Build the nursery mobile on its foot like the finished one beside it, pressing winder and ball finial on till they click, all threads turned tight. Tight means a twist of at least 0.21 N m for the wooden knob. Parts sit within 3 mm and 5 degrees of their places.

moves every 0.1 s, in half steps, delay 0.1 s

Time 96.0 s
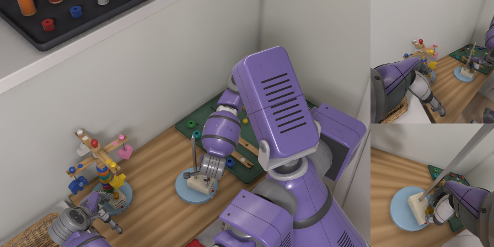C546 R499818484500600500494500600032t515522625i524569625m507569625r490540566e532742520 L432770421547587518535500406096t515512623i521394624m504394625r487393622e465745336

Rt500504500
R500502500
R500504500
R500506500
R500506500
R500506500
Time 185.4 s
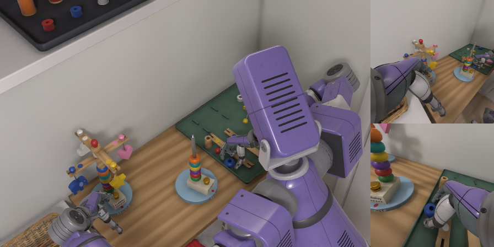C546 R521832513472592471428500570031t515515624i515578626m506544574r490540566e616754534 L432770421547587518535500406096t515512623i521394624m504394625r487393622e465745336

Rt500504500i500495500
Rt500504500i500495500
Rt500504500i500494500
Rt500504500i500494500
Rt499500500i500498500
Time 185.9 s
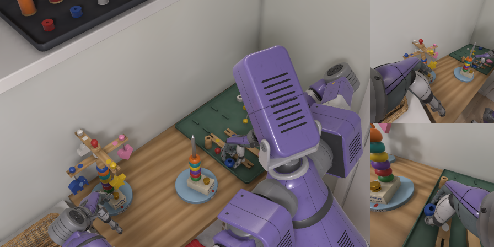C546 R521832513472592471428500570022t515520624i515572626m506544574r490540566e616754534 L432770421547587518535500406096t515512623i521394624m504394625r487393622e465745336

Rt500505499i500495499m500500499r500500499
Rt500509498i501491497m500500497r500500497
Rt501512498i501489497
Rm500500497r500500497
R500486500t501513498i501489498m500500497r500500497
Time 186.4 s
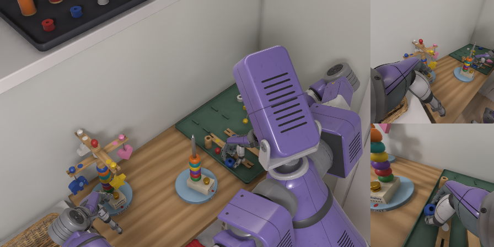C546 R521832513472592471428500570020t515521624i515569625m506544571r490540563e616754534 L432770421547587518535500406096t515512623i521394624m504394625r487393622e465745336

R500462500m500500497
R495432498502494501500m500500497r500500497
R484410493500484500500
R473398488500476500500t501511498m500500497r500501497
R463396484500470500500
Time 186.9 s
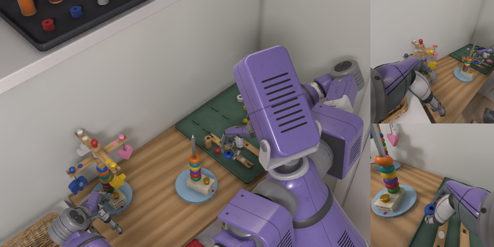C546 R519816512474592469423500564020t515522624i515570625m507544567r490541559e619751533 L432770421547587518535500406096t515512623i521394624m504394625r487393622e465745336

R462398483500468500500m500500497r500501498e475464511
R460398482498466499500e467462514
R460396482498464499500m500501498r500501499e465462515
R459398479498464499500e456462515
R459398479500466500500e448460514
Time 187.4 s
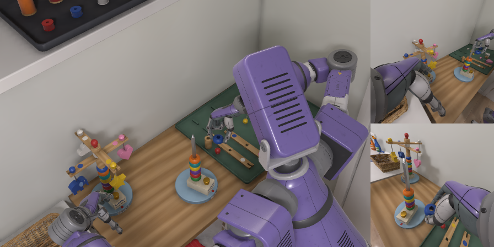C546 R509789507485592463408500539020t515522624i515570625m507544563r490542556e613742536 L432770421547587518535500406096t515512623i521394624m504394625r487393622e465745336

R460396478499466502500e446458513
R460400476497466501500e442458507
R456402471498466499500
R453420464498472499500
R452446456498482499500
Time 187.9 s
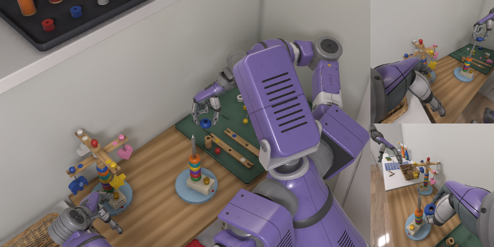C546 R500765502496592460401500511020t515522624i515570625m507545563r490543556e598730539 L432770421547587518535500406096t515512623i521394624m504394625r487393622e465745336

R457474454499492502500
R469502457499502502500e459480495
R480516467500506500500
R488516482500506500500
R495510491
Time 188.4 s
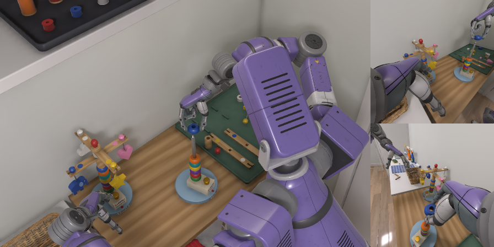C546 R490760491498592460400501505020t515522624i515570625m507545563r490543556e584724538 L432770421547587518535500406096t515512623i521394624m504394625r487393622e465745337

R499506497
R500504500500502500500
R500502500
hold
hold
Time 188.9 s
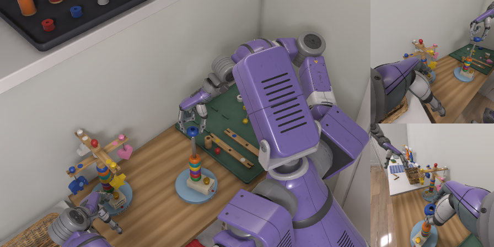C546 R489761490497591460400500507020t515522624i515570625m507545563r490543556e584724538 L432770421547587518535500406096t515512623i521394624m504394625r487393622e465745336

R498512499501500498500
R498524499503500497500
R499532497503500497500
R499536497501500498500
R500552500
R500570500e498522505
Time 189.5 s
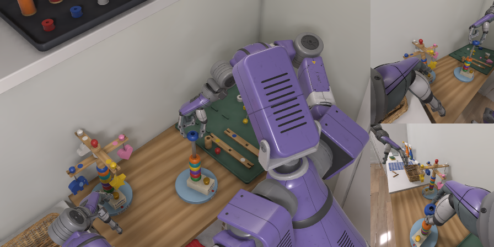C546 R489767490499592461400502507020t515522624i515570625m507545563r490543556e582726539 L432770421547587518535500406096t515512623i521394624m504394625r487393622e465745336

R500578500
R500576500
R502566501
R502550501
R500534500
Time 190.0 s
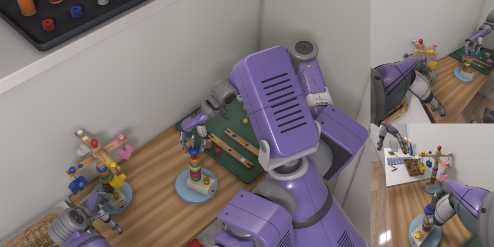C546 R489785490499592461400502507020t515522624i515570625m507545563r490543556e581733540 L432770421547587518535500406096t515512623i521394624m504394625r487393622e465745336

R500520500
R500510500
hold
hold
Rt500506499i501494499
Rt499500500i500499500
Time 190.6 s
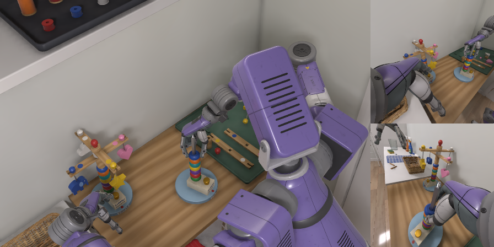C546 R489790490499592461400502507020t515522624i515570625m507545563r490543556e581736540 L432770421547587518535500406096t515512623i521394624m504394625r487393622e465745336

Rt500499500i500501500
Rt500498500i500502500
Rt500498500i500502500
Rt500497500i500503500
Rt500495500i500506500m500499504r500499504
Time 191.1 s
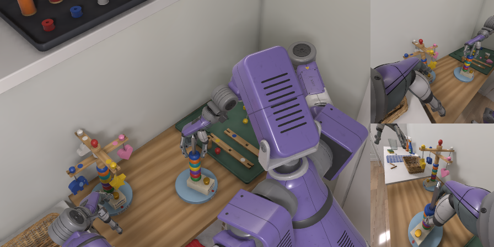C546 R489791490499592461400502507024t515519625i515573625m507545563r490543556e581736540 L432770421547587518535500406096t515512623i521394624m504394625r487393622e465745336

Rm500498507r500498506
Rm500498507r500498506
Rm500500506r500499505
Rm500501504r500500504
Rm500501503
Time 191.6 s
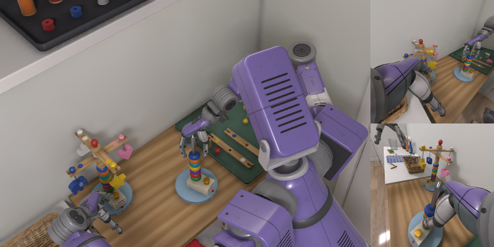C546 R489791490499592461400502507031t515515624i515578625m507543572r490540564e581736540 L432770421547587518535500406096t515512623i521394624m504394625r487393622e465745336

R499490508
R499470522
R505470544e529486500
R515494570502500501500
R520524588
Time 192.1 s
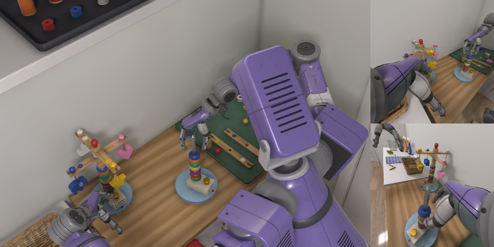C546 R490786496499592461400502507031t515514624i515578625m507544574r490541566e584734540 L432770421547587518535500406096t515512623i521394624m504394625r487393622e465745336

R524546594503500499500
R523552589504500502500
R523558589504500502500
R523556589504500502500
R523554589504500500500
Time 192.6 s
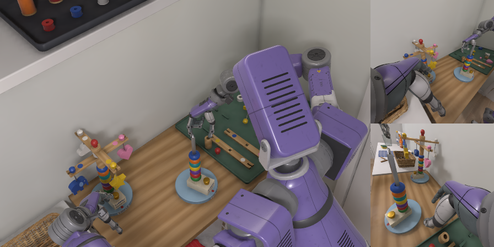C546 R496799520498593463400501507031t515514624i515578625m507544574r490541566e594742540 L432770421547587518535500406096t515512623i521394624m504394625r487393622e465745336

R520550581e509518500
R518546572504500502500e504516500
R516540562e500516500
R513530550
R509522535
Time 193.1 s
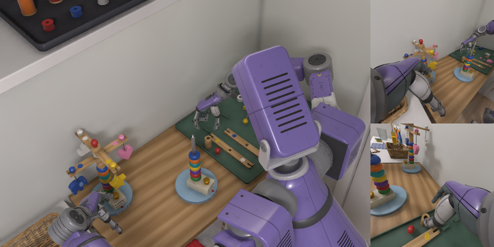C546 R501810538497594465400500507031t515514624i515578625m507544574r490541566e597748540 L432770421547587518535500406096t515512623i521394624m504394625r487393622e465745336

R505514522503500499500
R501508512
R500502504
hold
hold
R500500500
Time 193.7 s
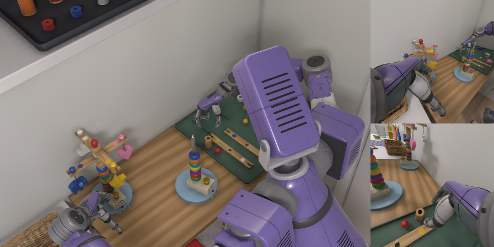C546 R502813544498594466400500507031t515514624i515578625m507544574r490541566e596749540 L432770421547587518535500406096t515512623i521394624m504394625r487393622e465745336

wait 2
R499512487t500501500i500499500
R500524471t500506499i501494499r500500499
R500536465t500502500i500497500r500500501
R499540469t500502500i500498500r500500501
R498538479499500502500t500506500i500494500m500500499r500500499
R500534491t500501500i500498500m500500501r500499500
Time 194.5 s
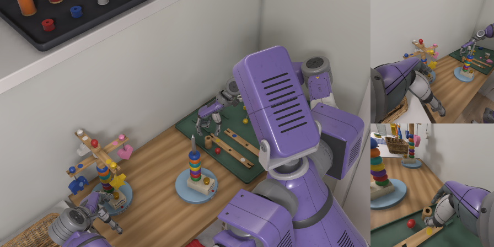C546 R502820538498594466400500507027t515517624i515575625m507544574r490540566e596751540 L432770421547587518535500406096t515512623i521394624m504394625r487393622e465745336

R500522500i500501500
R500514500i500504500r500500501
R498506499
hold
hold
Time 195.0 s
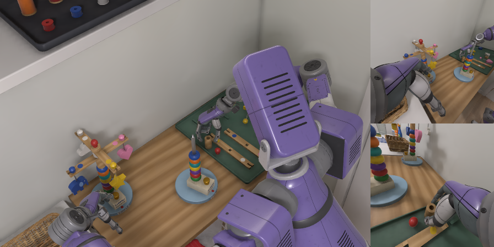C546 R502825536497594466400500507025t515519624i515575625m507544575r490540566e595754540 L432770421547587518535500406096t515512623i521394624m504394625r487393622e465745336

hold
Rt500505500i500496500
hold
Rt500505500i500496500
Rt500504500i500496500
Rt500504500i500496500
Rt500504500i500496500
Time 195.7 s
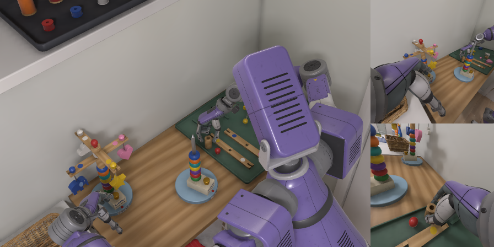C546 R502825536497594466400500507018t515524624i515570625m507544575r490540566e595754540 L432770421547587518535500406096t515512623i521394624m504394625r487393622e465745336

Rt500504500i500496500
Rt500504500i500495500
Rt500502499i500497499
Rt500507498i501493498m500500498r500500498
Rt501513496i502488496m500500497r500500497
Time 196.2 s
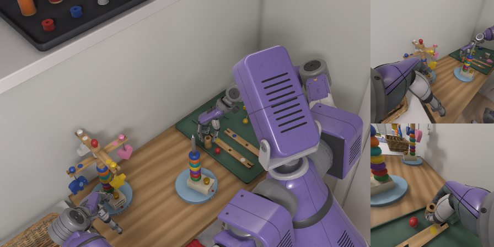C546 R502825536497594466400500507013t515527625i515567626m507544575r490540566e595754540 L432770421547587518535500406096t515512623i521394624m504394625r487393622e465745336

Rt501514496i502487496m500500497r500500497
R500486500m500500497r500500497
R500462500m500500497r500500497
R499434493m500500497r500500497e513466501
R495412478m500500497r500500497
